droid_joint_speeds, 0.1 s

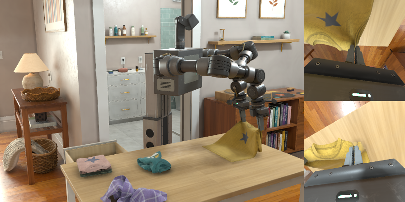R joints 95 19 -108 86 -64 1 -69, 599 -130 945, 14 13 -98, 73 -69 1, 4. L joints 103 -10 -116 96 -70 4 61, 468 -6 944, 13 13 -98, -72 69 0, 4. Torso joints 780. Base. Camera 962 -1828 1445, -51 83 -21, 85 52 -1

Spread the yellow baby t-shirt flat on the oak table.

[0.15, 0.29, 0.18, 0.50, -0.09, -0.16, 0.51, 0.95, 0.25, -0.02, 0.11, 0.22, -0.11, -0.02, -0.12, 0.94, 0.001, 0.000, 0.000, 0.00]
